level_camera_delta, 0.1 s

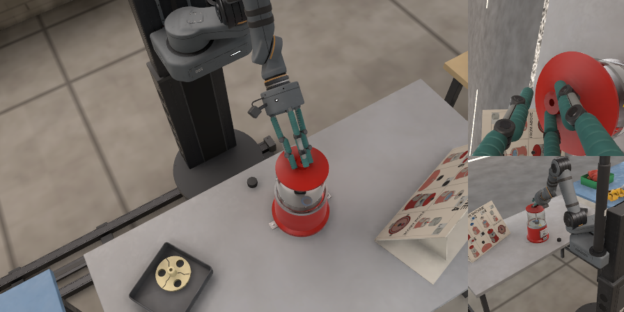R 66 1015 635, 25 61 -75, -92 40 1, 35. Base. Camera 1305, -9 83 55, 99 11 0

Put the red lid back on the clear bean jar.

R500508501502500500488
